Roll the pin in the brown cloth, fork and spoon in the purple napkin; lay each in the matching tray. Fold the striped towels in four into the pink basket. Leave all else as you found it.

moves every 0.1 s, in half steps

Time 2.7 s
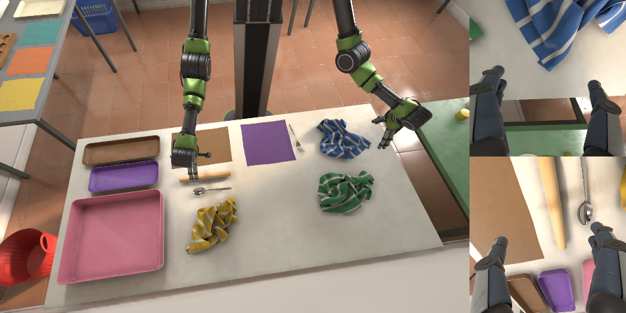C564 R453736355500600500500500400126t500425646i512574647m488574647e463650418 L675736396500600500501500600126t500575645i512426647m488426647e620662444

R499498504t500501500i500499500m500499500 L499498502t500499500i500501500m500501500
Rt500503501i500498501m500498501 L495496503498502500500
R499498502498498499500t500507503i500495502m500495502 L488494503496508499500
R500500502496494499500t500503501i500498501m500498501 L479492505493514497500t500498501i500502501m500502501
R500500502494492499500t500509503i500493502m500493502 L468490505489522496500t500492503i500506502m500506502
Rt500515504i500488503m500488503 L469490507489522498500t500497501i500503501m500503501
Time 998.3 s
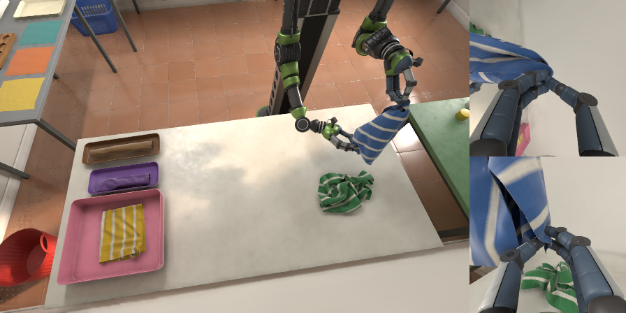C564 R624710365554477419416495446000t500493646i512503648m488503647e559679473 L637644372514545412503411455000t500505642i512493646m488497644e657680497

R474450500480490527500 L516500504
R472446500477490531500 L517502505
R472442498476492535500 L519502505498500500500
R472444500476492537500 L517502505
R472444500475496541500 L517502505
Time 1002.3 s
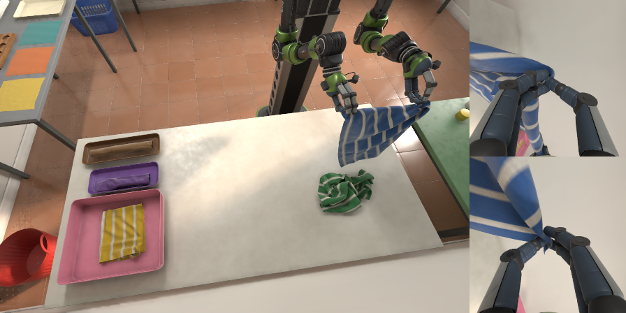C564 R593649363525507403501400493000t500494645i512502648m488503647e558680481 L656648374514541410502409459000t500505642i512493646m488497644e662681507

hold
hold
hold
hold
hold
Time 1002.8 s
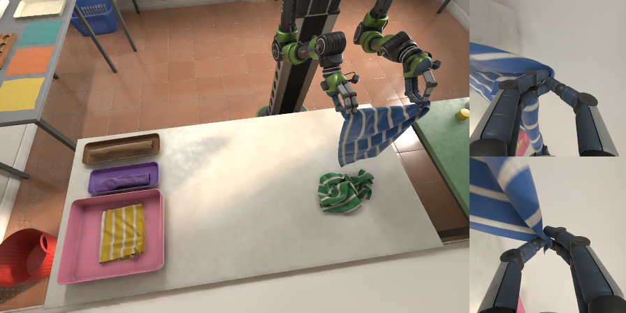C564 R593649363525507403501400493000t500494645i512502648m488503647e558680481 L656648374514541410502409459000t500505642i512493646m488497644e662681507

B500497500
B500490500
B500481500
L491498503500500500500 B500473500
R488500500500500500500 B500466500
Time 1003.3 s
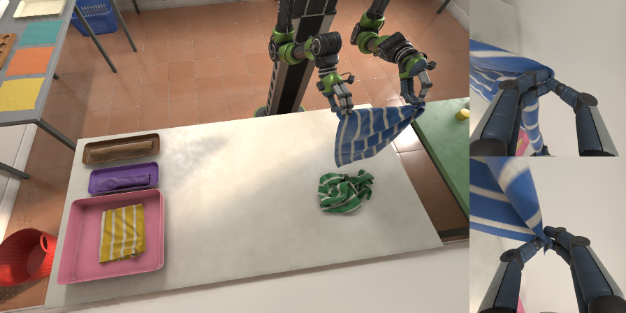C564 R588648363525507403502400493000t500494645i512502648m488503647e551680479 L650648373514541410502409459000t500505642i512493646m488497644e655681506

B501460500
B501454500
B500448500
B500443500
B500439500
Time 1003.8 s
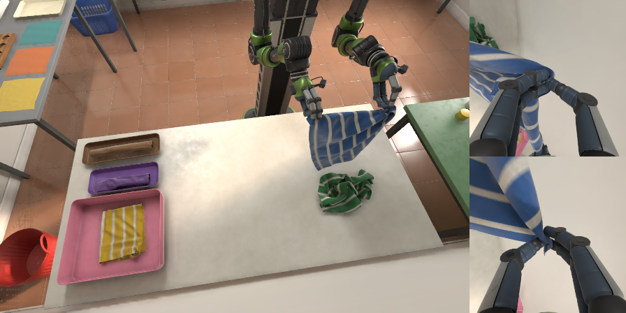C564 R562649358525507403502400493000t500494645i512502648m488503647e525680475 L624648369514541410503409459000t500505642i512493646m488497644e629681502

B501436500
B501434500
B501433500
B500432500
B500432500
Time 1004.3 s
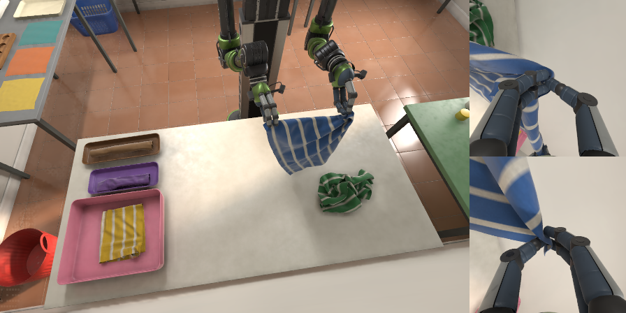C564 R525649352525507403502400493000t500494645i512502648m488503647e490680470 L588648363514541410502409459000t500505642i512493646m488497644e594681496

B500434500
B500437500
B500440500
B501444500
B501449500
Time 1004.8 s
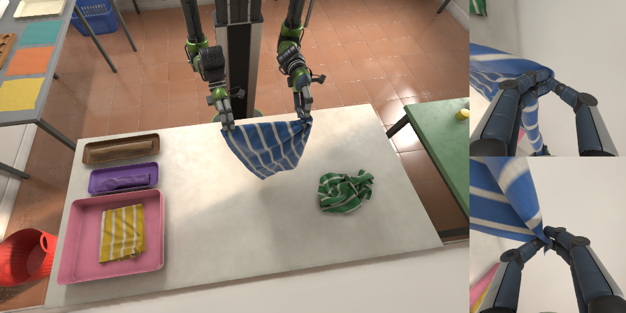C564 R492649348525507403502400493000t500494645i512502648m488503647e457680464 L554648358514541410502409459000t500505642i512493646m488497644e561681491

B500455500
B500462500
L505498505 B500469500
B501475500
B500483500
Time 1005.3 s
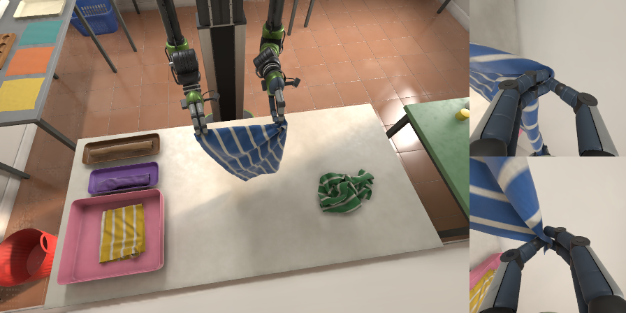C564 R472649344525507403502400493000t500494645i512502648m488503647e437680461 L535648355514541410502409459000t500505642i512493646m488497644e541681488

B500491500
hold
hold
hold
hold
